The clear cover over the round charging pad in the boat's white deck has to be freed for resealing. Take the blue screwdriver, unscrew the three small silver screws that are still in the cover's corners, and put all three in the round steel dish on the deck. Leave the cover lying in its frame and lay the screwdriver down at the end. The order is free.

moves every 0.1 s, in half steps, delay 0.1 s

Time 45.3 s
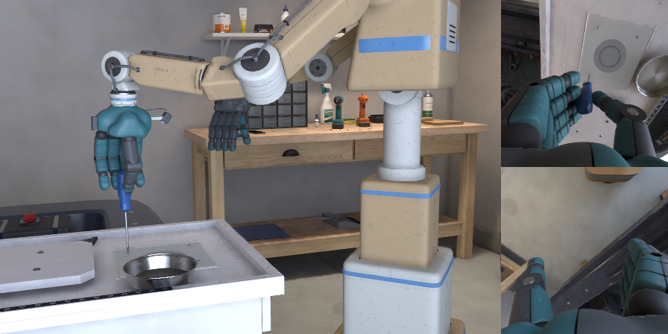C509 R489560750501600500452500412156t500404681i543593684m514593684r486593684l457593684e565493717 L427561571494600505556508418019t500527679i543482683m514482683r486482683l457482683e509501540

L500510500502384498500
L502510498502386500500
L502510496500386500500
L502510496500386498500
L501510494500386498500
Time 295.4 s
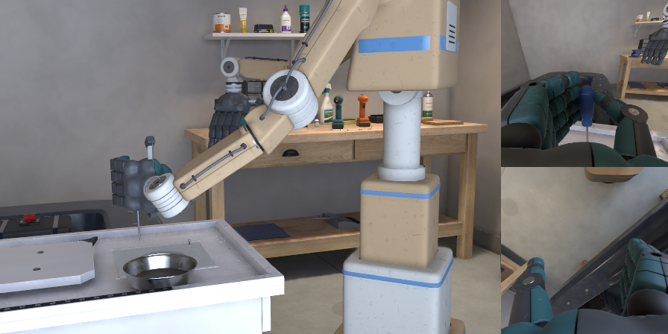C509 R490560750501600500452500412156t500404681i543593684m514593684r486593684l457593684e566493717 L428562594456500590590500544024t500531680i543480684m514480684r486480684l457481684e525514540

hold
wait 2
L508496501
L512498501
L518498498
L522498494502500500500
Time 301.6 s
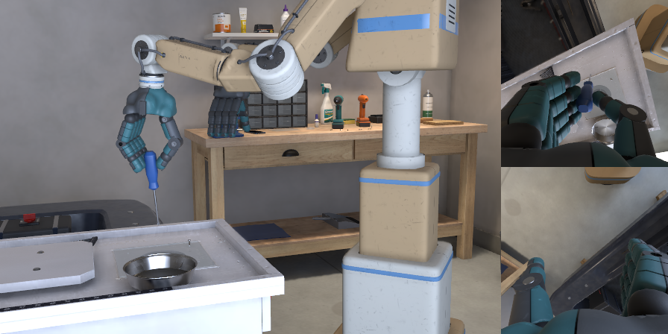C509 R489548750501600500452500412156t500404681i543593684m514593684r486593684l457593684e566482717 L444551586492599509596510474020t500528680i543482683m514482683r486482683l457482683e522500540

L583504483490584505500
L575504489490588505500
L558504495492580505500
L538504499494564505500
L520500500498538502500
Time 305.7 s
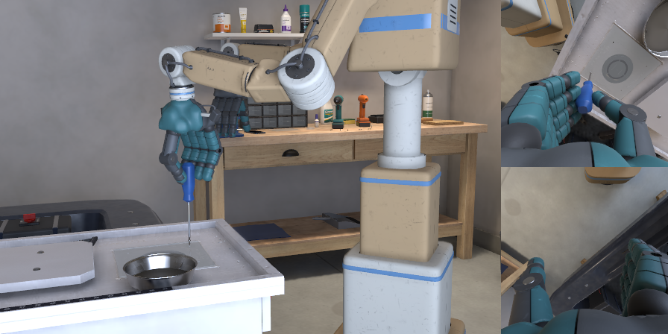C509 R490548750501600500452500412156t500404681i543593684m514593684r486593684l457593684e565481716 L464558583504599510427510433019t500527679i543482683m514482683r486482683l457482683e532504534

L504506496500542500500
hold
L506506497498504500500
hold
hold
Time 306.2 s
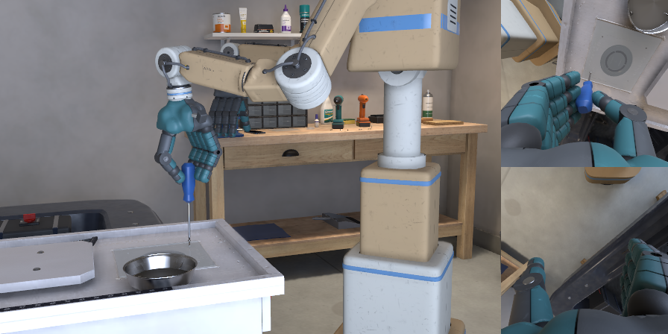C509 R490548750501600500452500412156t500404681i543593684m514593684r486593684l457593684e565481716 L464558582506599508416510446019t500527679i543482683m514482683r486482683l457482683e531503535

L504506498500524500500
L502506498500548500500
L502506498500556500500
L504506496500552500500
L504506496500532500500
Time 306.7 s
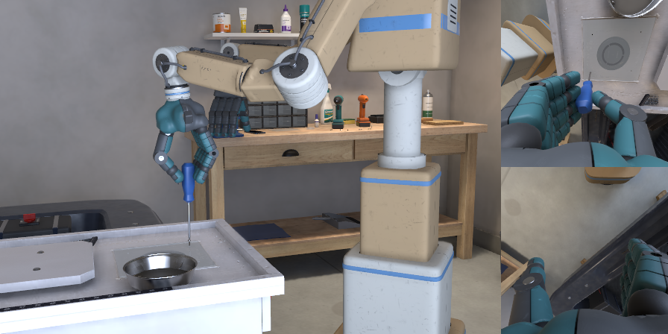C509 R490548750501600500452500412156t500404681i543593684m514593684r486593684l457593684e565481716 L464558582509599506403510479019t500527679i543482683m514482683r486482683l457482683e529503537

L504506498498508500500
L506506499498480502500
L506506501500454502500
L506506501500424500500
L506506503498398500500
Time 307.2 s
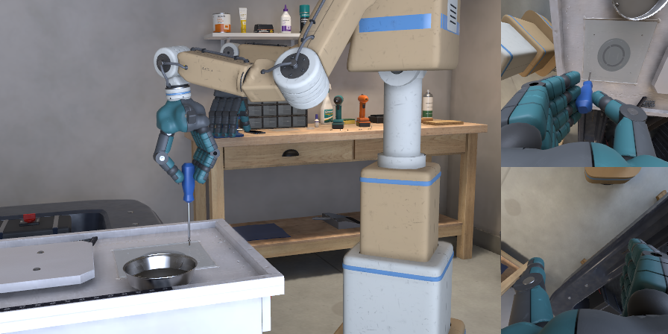C509 R490548750501600500452500412156t500404681i543593684m514593684r486593684l457593684e566481717 L464558582506599508414510450019t500527679i543482683m514482683r486482683l457482683e531503535

L506506503498388500500
L504506504500386500500
L502506504500384500500
L502506504500384498500
L502506504500382498500t500479492m500511496
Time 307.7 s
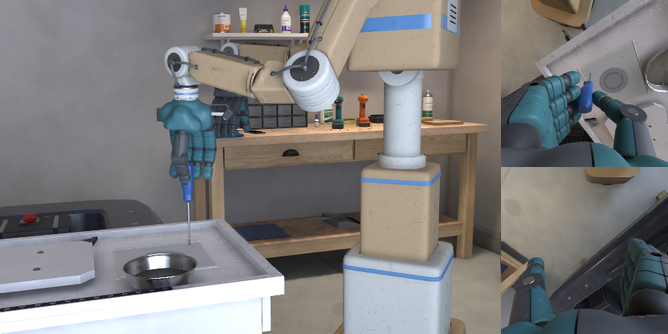C509 R490548750501600500452500412156t500404681i543593684m514593684r486593684l457593684e565481717 L463558584496599510502510400019t500527679i543482683m514482683r486482683l457482683e536505534

L500506502500382498500
L500506502500382498500
L500506500500382500500
L500506500500382500500
L500506498500384498500
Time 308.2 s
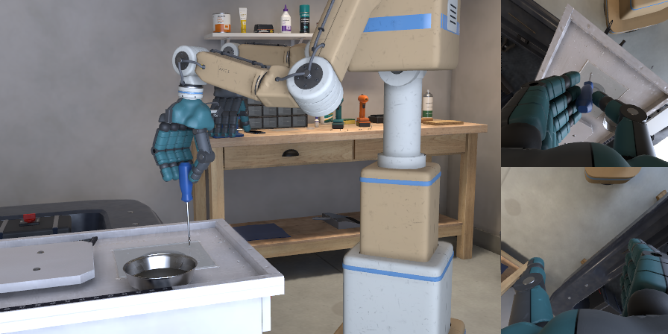C509 R490548750501600500452500412156t500404681i543593684m514593684r486593684l457593684e565481716 L462558584489599501589511456020t500527679i543482683m514482683r486482683l457482683e538508539

L502506498500402498500
L504506498500424498500
L504506498500456500500
hold
hold
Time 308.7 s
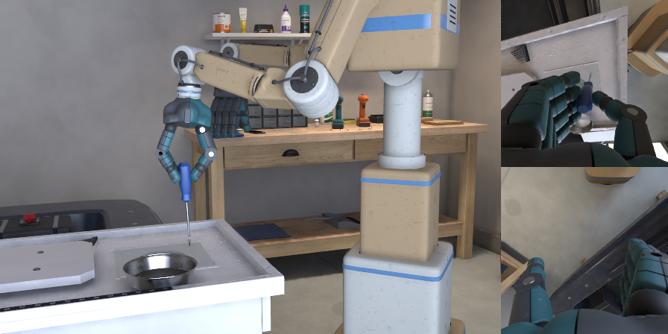C509 R490548750501600500452500412156t500404681i543593684m514593684r486593684l457593684e566481716 L461558584490599495599511511019t500527679i543482683m514482683r486482683l457482683e536509543

L506502499502488498500t500481494i500509497m500510497r500510497l500509497
L506496499502474498500t500486496i500507498m500508497r500508497l500507498
L504492498500468500500t500489497i500506498m500507498r500507498l500506498
L502488500500468500500t500491498i500505499m500505498r500506498l500505499
L502484502500476500500t500492498i500504499r500505498l500504499
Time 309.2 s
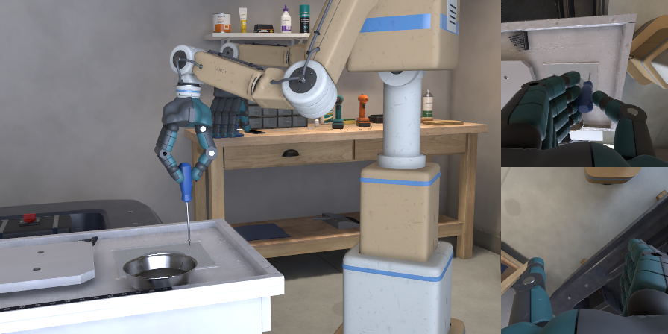C509 R489548750501600500452500412156t500404681i543593684m514593684r486593684l457593684e566481716 L461557583492599493594510533021t500528680i543482683m514482683r486482683l457482683e535509544

L504484502500484500500t500493499m500504499r500505499
L505488506500480500500t500494499i500503499r500504499l500503499
L505492512502470498500
L508494519502458498500t500494498m500503499
L510494527502448498500r500503499
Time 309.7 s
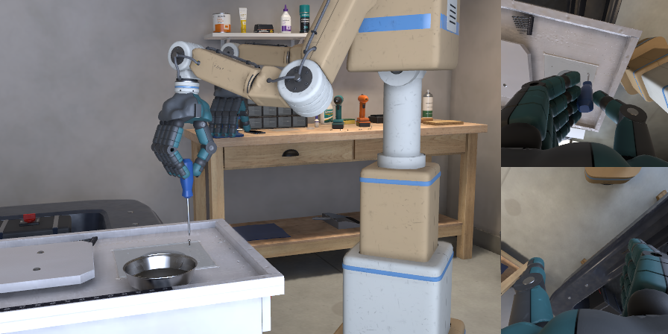C509 R490548750501600500452500412156t500404681i543593684m514593684r486593684l457593684e566481717 L462555585494600493585509553022t500529681i543482683m514482683r486482683l457482683e534509545

L515494533504444498500
L519496534504444500500t500495499
L521496534502444500500
L521496536504444500500
L521496536504444500500
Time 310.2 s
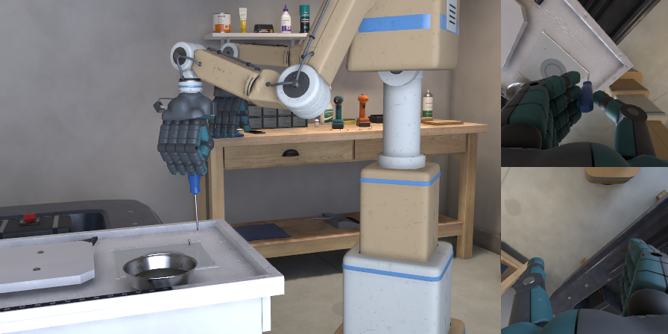C509 R490548750501600500452500412156t500404681i543593684m514593684r486593684l457593684e566481716 L466555595499600495540505591022t500530681i543482683m514482683r486482683l457482683e534511555

L523498532504444500500i500502499m500502499
L525502532504446500500l500502499
L527506532502446502500
L525514532502450502500
L523520530502456502500
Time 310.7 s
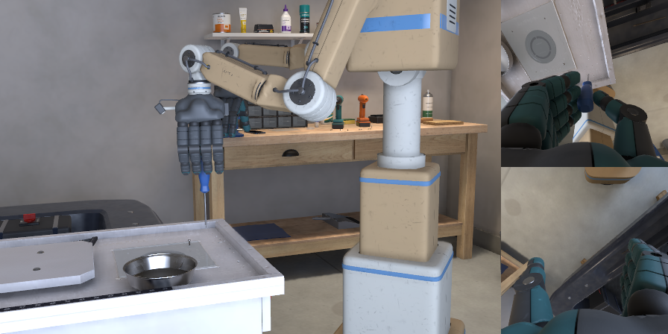C509 R490548750501600500452500412156t500404681i543593684m514593684r486593684l457593684e566481716 L472558604500600498489502599022t500530681i543482683m514482683r486482683l457482683e539514562

L520520522502466502500
L513518515502478502500
L509514507502488500500
L502508502
L494502497
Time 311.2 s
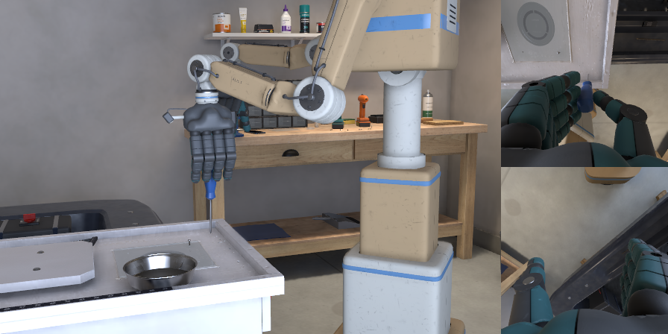C509 R490548750501600500452500412156t500404681i543593684m514593684r486593684l457593684e566481716 L475562608500600500470500595022t500530681i543482683m514482683r486482683l457482683e543516565

L483504493
L467506489
L452510482
L446514481
L448516480
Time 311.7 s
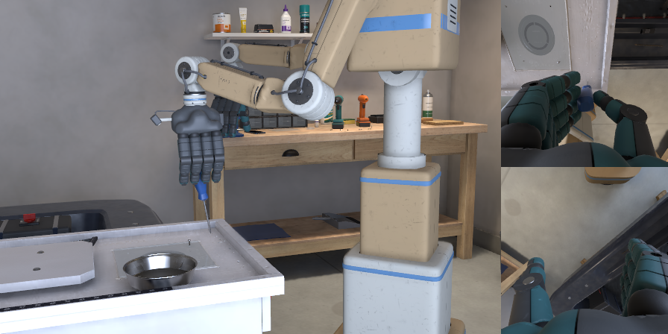C509 R489548750501600500452500412156t500404681i543593684m514593684r486593684l457593684e566481716 L464564605500600500470500595022t500530681i543482683m514482683r486482683l457482683e534512563

L452520484
R506496499 L455524486
L455526486
L455528488
L459532490
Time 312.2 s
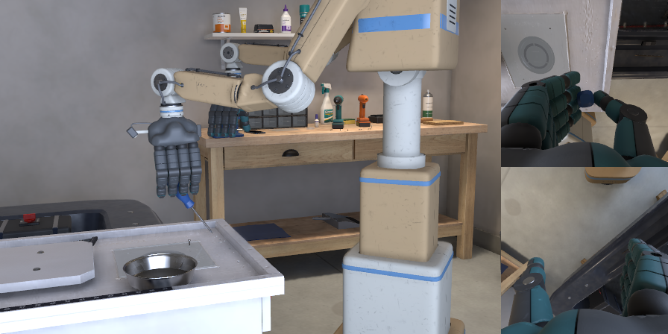C509 R489548750501600500452500412156t500404681i543593684m514593684r486593684l457593684e566481716 L450572601501600500470500595023t500530681i543482683m514482683r486482683l457482683e524507563

L461534491
L465538493
L469538495
L480530498
L490518499
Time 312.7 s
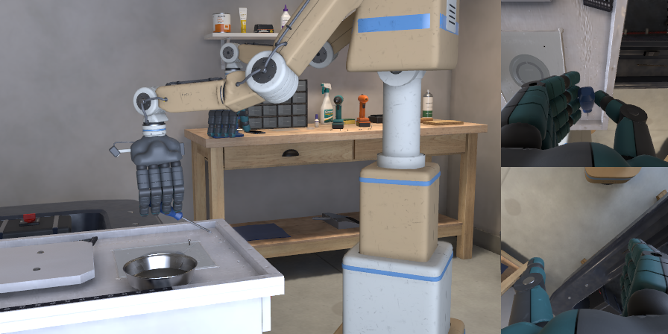C509 R489548750501600500452500412156t500404681i543593684m514593684r486593684l457593684e566481716 L440583600501600500470500595023t500531681i543481683m514481683r486481683l457481683e516502568

L498506498
hold
hold
hold
R504498500 L502496502t500493498m500502500r500502500
R504506500e486492501 L502506502e489500515
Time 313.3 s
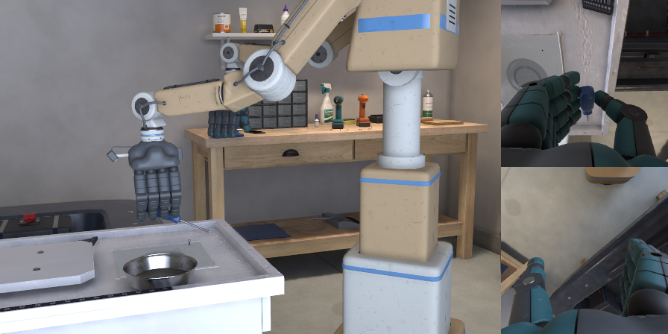C509 R489548750501600500452500412156t500404681i543593684m514593684r486593684l457593684e566481716 L440585599500600500470500595023t500531681i543481683m514481683r486481683l457481683e516501569

R506522499e488510501 L502522502e489518513
R506538499e488524501 L504538500e491532513
R506542499e486528501 L504542500e491536513
R504538498e486526501 L504536502e491534511
R504526498e488520501 L504524502e491530511
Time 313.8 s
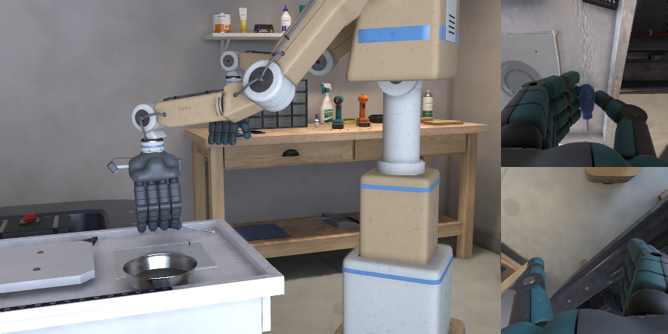C509 R490557750501600500452500412156t500404681i543593684m514593684r486593684l457593684e566491716 L440594599501600500470500595024t500530681i543481684m514481684r486481684l457481684e516511569

R506510499 L504508500e491512511
hold
hold
L504498500
hold
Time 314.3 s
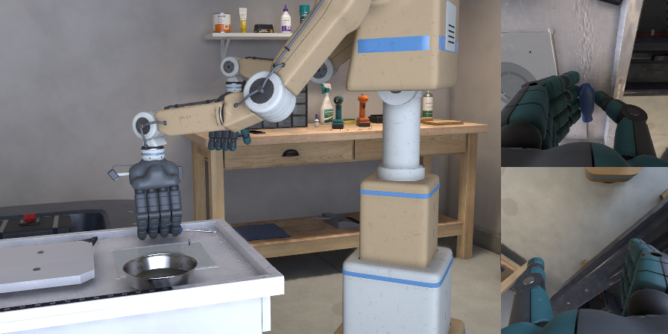C509 R490560750501600500452500412156t500404681i543593684m514593684r486593684l457593684e566494717 L440597599500600500470500595024t500530681i543481684m514481684r486481684l457481684e516513569

hold
L504498502
L504502500
L504504500
L504504500
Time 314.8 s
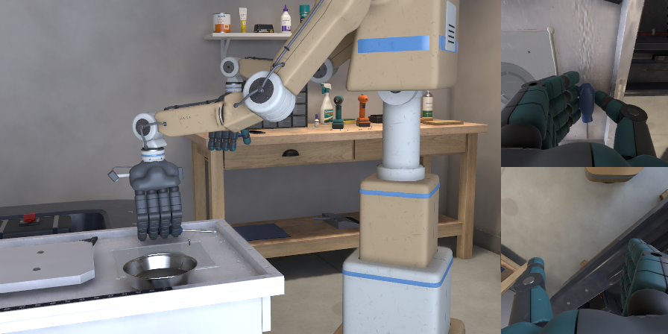C509 R490560750501600500452500412156t500404681i543593684m514593684r486593684l457593684e566494716 L440598599501600500470500595024t500530681i543481684m514481684r486481684l457481684e515513569

L504504502
L504504502
R506496499 L504494500
hold
hold
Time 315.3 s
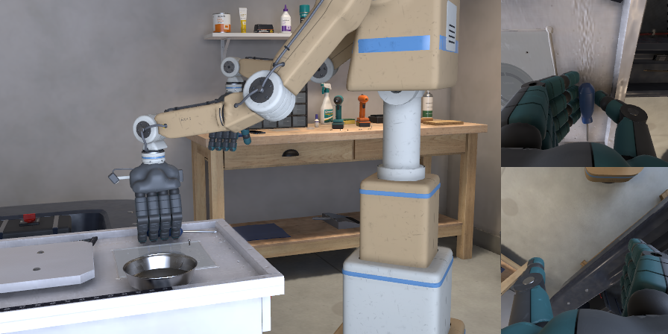C509 R490560750501600500452500412156t500404681i543593684m514593684r486593684l457593684e566494717 L440599599500600500470500595024t500530681i543480684m514480684r486480684l457480684e515513570

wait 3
Lt500495498i500503499m500502499l500503499
Lt500499500i500501500m500501500r500501500l500501500
Lt500501500i500499500m500499500r500499500l500499500
Lt500501500i500498500m500498500r500498500l500498500
Lt500502500i500497500m500497500r500497500l500498500
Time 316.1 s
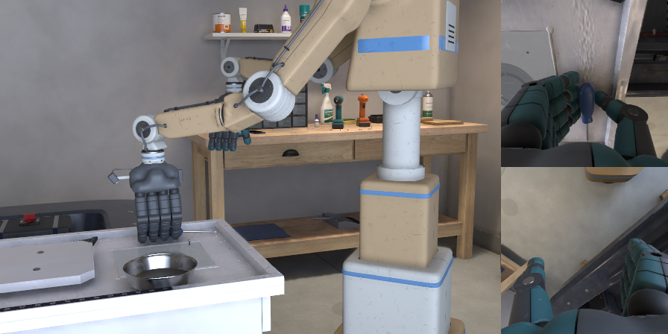C509 R490560750501600500452500412156t500404681i543593684m514593684r486593684l457593684e566494717 L439599599500600500470500595026t500532681i543480684m514480684r486480684l457480684e515513569

Lt500502500i500497500m500497500r500497500l500497500
Lt500506500i500492500m500492500r500492500l500492500
Lt500504500i500492500m500492500r500492500l500492500
Lt500502500
Lt500499500
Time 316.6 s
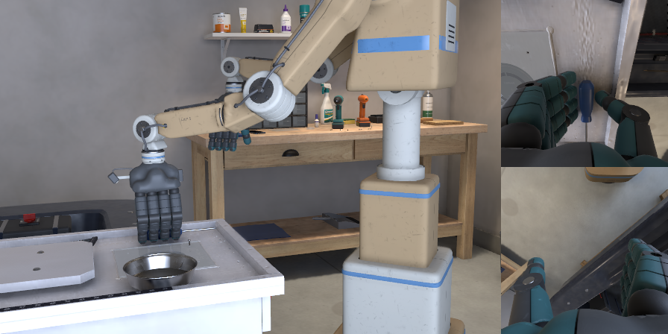C509 R490560750501600500452500412156t500404681i543593684m514593684r486593684l457593684e566494717 L439599599500600500470500595038t500536681i543472684m514472684r486472684l457472684e516513569

Lt500498499
hold
hold
Lt500499500
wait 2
L504472502
L504448502
